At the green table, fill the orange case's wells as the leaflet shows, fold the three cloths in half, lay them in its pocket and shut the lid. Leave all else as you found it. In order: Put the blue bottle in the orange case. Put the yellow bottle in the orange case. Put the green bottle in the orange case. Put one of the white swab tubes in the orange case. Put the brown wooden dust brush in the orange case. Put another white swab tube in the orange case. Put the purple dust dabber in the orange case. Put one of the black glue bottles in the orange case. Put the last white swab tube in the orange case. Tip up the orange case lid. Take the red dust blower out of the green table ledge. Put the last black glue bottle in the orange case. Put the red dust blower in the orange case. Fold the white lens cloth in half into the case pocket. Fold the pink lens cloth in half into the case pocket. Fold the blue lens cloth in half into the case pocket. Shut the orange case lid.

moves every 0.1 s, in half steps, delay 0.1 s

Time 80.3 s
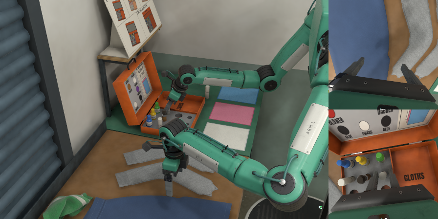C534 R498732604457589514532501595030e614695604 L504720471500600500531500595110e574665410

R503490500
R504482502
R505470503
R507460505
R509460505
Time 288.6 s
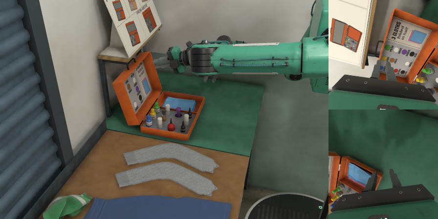C534 R554720647473595513595524521037e656699635 L485676613409530528531595499016e533624511

R558502485502528499500e539512478 L450490518494506508500e508494522
R558502488503526500503 L450494516497504505500
R553500489503524500500 L462496514497502503500
R545498488503522500500 L475498508498502501500
R535500489502516499500
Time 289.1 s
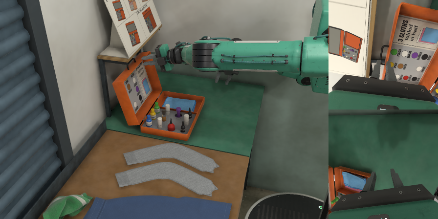C534 R569721644477595521597524497043e668702628 L472675618409527531526596491016e535622516

R524500491502510499500 L497498497
R512498495502506499500 L500498497
R505498496500502500500
hold
hold
L502496496500500500497
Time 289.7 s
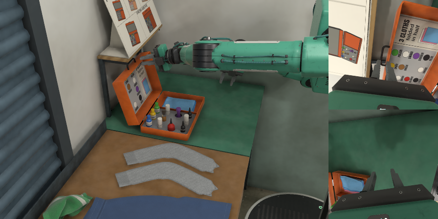C534 R573722643479595523597524490043e672703625 L471675618409527531526596491016e535623517

L496496498
L493498501
L491500502499500498500
L491498502
R502498499 L493496501
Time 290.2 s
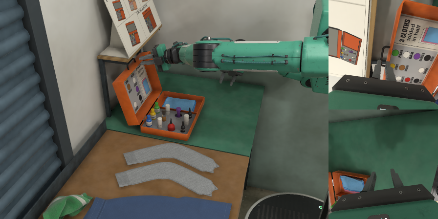C534 R573721643479595523597524490043e672703625 L469675619409528531526596491013e536623517

L493498501500500497500
L490498501
L490498501
L493500501
L493500501
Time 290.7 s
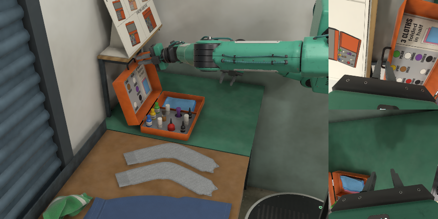C534 R573721643479595523597524490043e672703625 L466675620409529531528596491013e537624519

L493498501
L490498501499500498500
L491500502
L493500501
L493500501
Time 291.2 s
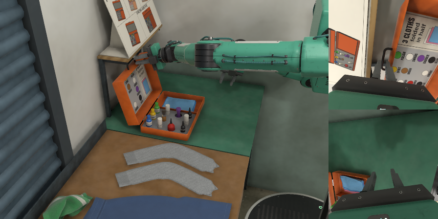C534 R573721643479595523597524490043e672703625 L464676621410530531528595490013e537625521

L492500499
L490502501
L491502502
L493500501
L493498501500500497500
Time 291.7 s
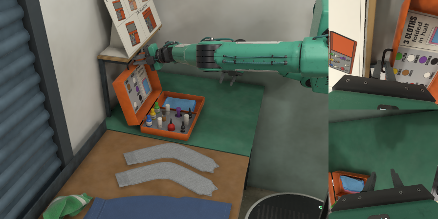C534 R573721643479595523597524490043e672703625 L461677622410530530529595490013e539626523

L492500499
L494500500500500500500
hold
hold
hold
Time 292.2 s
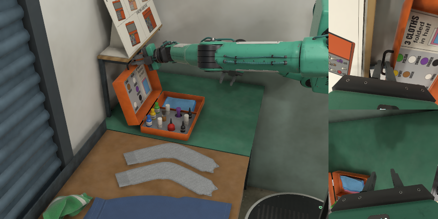C534 R573721643479595523597524490043e672703625 L459677623410531530530595490013e540627525

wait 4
L499498496
L495500497
L493500498501500502500
L493500501
L493500501
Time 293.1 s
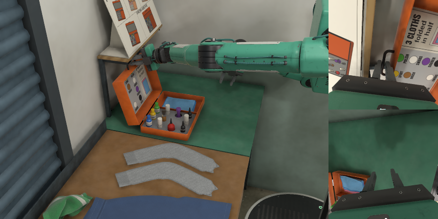C534 R573721643479595523597524490043e672703625 L457678623410531530529595490013e541628525

L493500501
L492500499
L493500501
L494500500
L497498500
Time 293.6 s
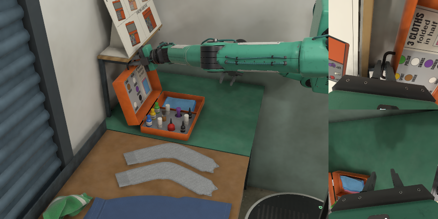C534 R573721643479595523597524490043e672703625 L454679624410531530529595490013e543629528

hold
L502498496
hold
hold
L502498496500500500495
hold
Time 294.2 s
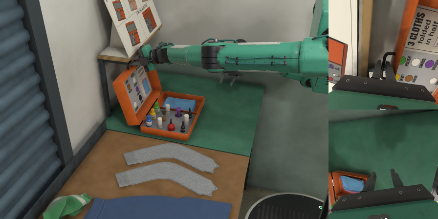C534 R573721643479595523597524490043e672703625 L454679624410531530529595490013e544630529

L502496496500500500497
hold
hold
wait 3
L512494493e496492498
L522490489502498499500
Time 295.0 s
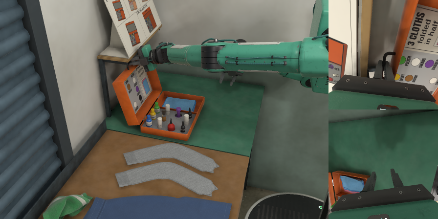C534 R573722643479595523597524490043e672703625 L454679624410531530529595490007e543630529

L536488483500498497500
L544486481499500496500
L547488479
L549490477502500496500
L547492479500500494500e484482477
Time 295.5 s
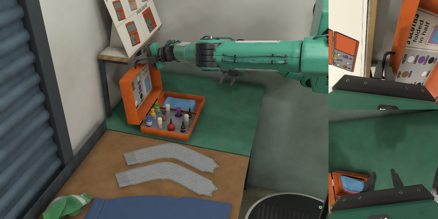C534 R573721643479595523597524490043e672703625 L465675621410532530531595489008e538624521

L547496479
L547498479499500496500
L549500477500500494500
L547504479500500494500
L546506477e493496485
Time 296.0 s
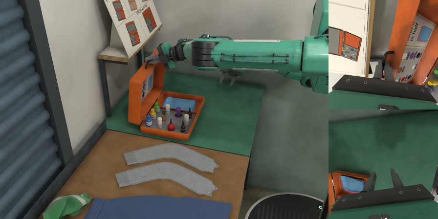C534 R573721643479595523597524490043e672703625 L479674616411536529534593488008e533620513

L546508477499500496500
L544510478
L544512478500500494500
L544514478500500494500
L543516480499498496500e499504493
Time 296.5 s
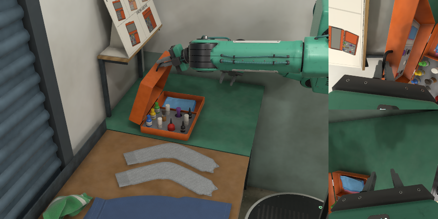C534 R573721643479595523597524490043e671703625 L492676612413539530537592488008e532620509

L543518480499498496500e500504497
L543520480499500496500
L541522481499500496500
L531518484
L522514486500498497500
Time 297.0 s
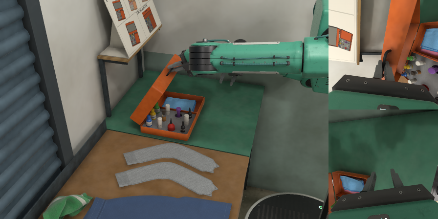C534 R573722643479595523597524490043e672703625 L504681608414541529539591487008e532622508

hold
L500502494499500498500
hold
hold
L508504494
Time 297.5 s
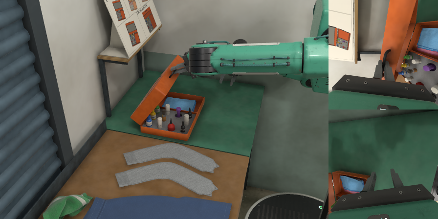C534 R573721643479595523597524490043e672703625 L505682607414542529540591487007e532622508

L518510493
L528518490500500497500e503510503
L535522486499500496500e503510503
L537526485e505518506
L535528486500500497500e505520503
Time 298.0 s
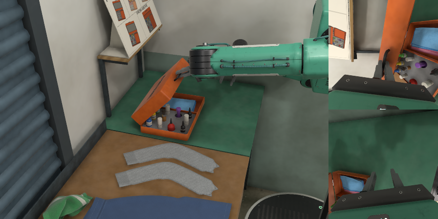C534 R573722643479595523597524490043e672703625 L512687605415544528542590486008e532624508

L537530485499500496500
L535530486
L534532487
L534534487501500502500
L531534487501500504500
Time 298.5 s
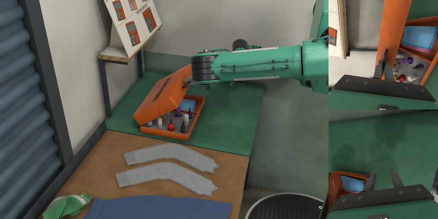C534 R573721643479595523597524490043e672703625 L521696602415545528543589486008e534630509

L529534488501500504500
L527534488501500504500e512524511
L527536488501502504500e512524511
L525538489501502504500e513528510
L524538491501500504500e516532510
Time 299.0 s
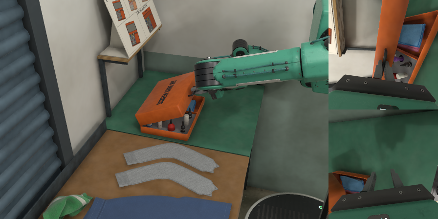C534 R573722643479595523597524490043e672703625 L528706599414541529539591487008e537638511

L521538490501500504500e516532510
L521540490501500504500e518532509
L516532491501500504500e515526508
L512522495
L507510496
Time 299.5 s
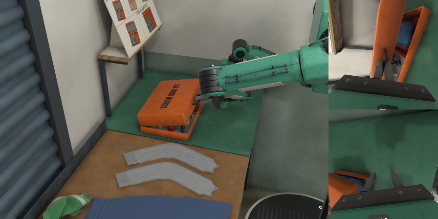C534 R573722643479595523597524490043e672703625 L533717598412537529535593489008e541646514

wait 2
L503498497
L505500496
L505504496
L505508496500500503500
L505508496
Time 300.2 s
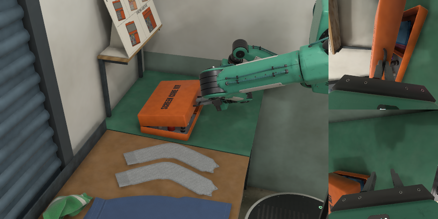C534 R573722643479595523597524490043e672703625 L533718598412537529535593489007e542648514

L505506496
L505508496
L506510495
L505508496500500503500
L505508496
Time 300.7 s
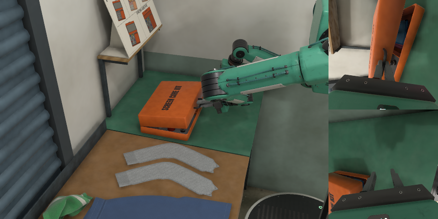C534 R573722643479595523597524490043e672703625 L534721597411536529534593489008e543651514

L505508496
L505508496
L505508496
L505508496501500502500
L505508496
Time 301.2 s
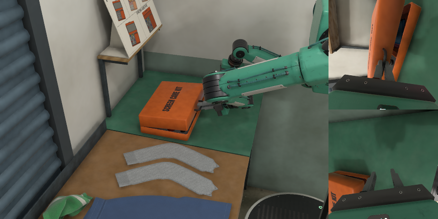C534 R573721643479595523597524490043e672703625 L535724597411535530533594490008e545653515

L505506496
L505506496498500501500
L505506496e506514495
L505506496e507520489
L505506496500500500500e507520489
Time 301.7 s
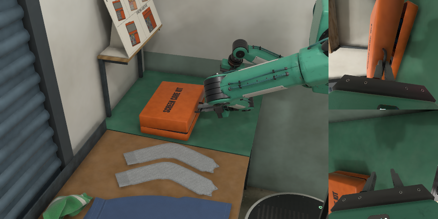C534 R573721643479595523597524490043e672703625 L535727597411533530532594490007e546657514

L502496499e500496503
hold
hold
hold
L503498497
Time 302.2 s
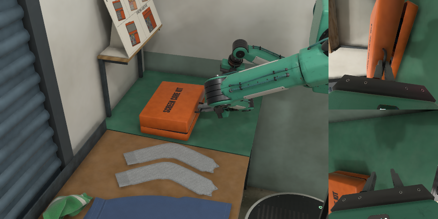C534 R573722643479595523597524490043e672703625 L535727597411533530532594490007e546656514

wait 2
L503500497
hold
L503502497
hold
L503504497
L505504496
L505504496
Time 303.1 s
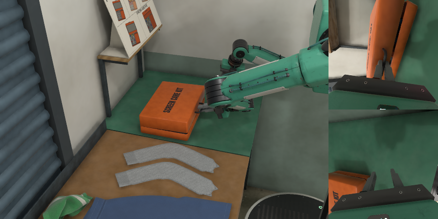C534 R573721643479595523597524490043e672703625 L535727597410533530532594490007e547657514

L505504496
L505506496
hold
L505506496
hold
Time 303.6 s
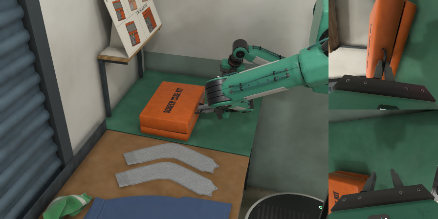C534 R573722643479595523597524490043e672703625 L536728597410533530532594491007e547657514

L505506496
hold
L505506496
hold
hold
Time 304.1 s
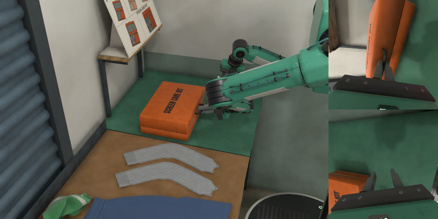C534 R573721643479595523597524490043e672703625 L536729597410533530532594491007e547658514

hold
hold
L503500497500500500514
hold
hold
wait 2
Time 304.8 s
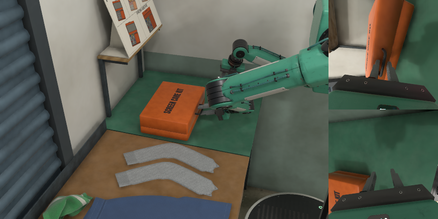C534 R573721643479595523597524490043e672703625 L536730597410533530532594490021e548658514

hold
L502496496
L508494494
L515492493500500500503
L525490489
L532488486500502500500
L528488484497504497500
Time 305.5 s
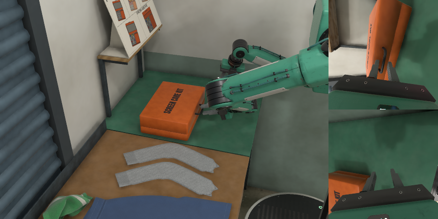C534 R573721643479595523597524490043e672703625 L541728595411533530532594490024e547658513

L519488482496508495508e484482490
L518486477495512491500
L521482472494516487504
L521480466494518487500
L519480463493518488504
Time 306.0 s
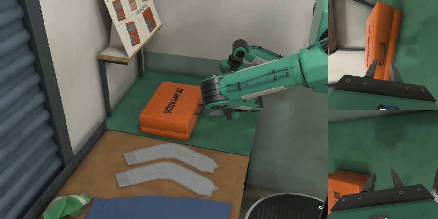C534 R573722643479595523597524490043e672703625 L546724590417542538538591482036e542653508

L515482462491516486500
L511482460491516486503e469468448
L508480460491518486500e470466442
L509480458490518488503
L509480458490516488500e477468441
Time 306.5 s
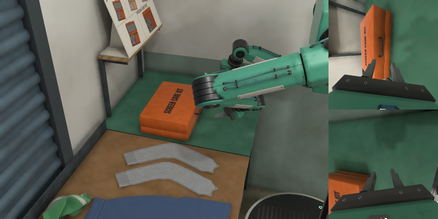C534 R573722643479595523597524490043e672703625 L549719579431555547545584468047e534644495

L511480460491516486500e482480429
L510482463493514488500e484476438
L507482468494512490503
L505486475494510492500
L506492482496508495500
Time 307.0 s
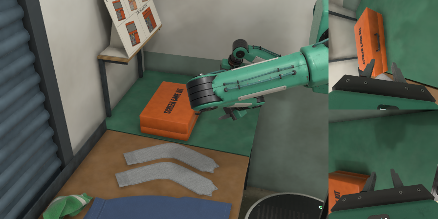C534 R573721643479595523597524490043e672703625 L552714570444566551548575455049e529636480

hold
L502498496
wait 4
L500500500
hold
hold
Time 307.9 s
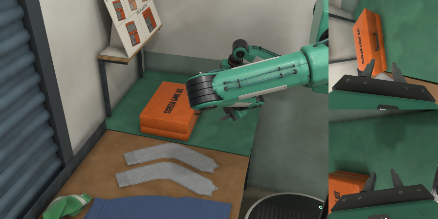C534 R573721643479595523597524490043e672703625 L552714568446567552548574453049e528634477

hold
hold
hold
hold
hold
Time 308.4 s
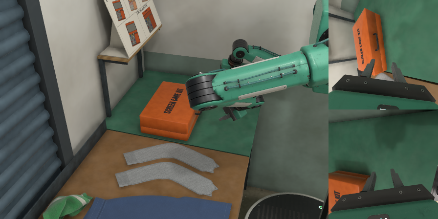C534 R573721643479595523597524490043e672703625 L552714568446567552548574453049e528634477

hold
hold
hold
hold
hold
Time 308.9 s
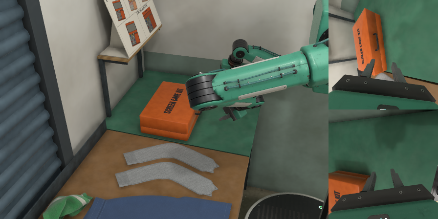C534 R573721643479595523597524490043e672703625 L552714568446567552548574453049e528634477

done
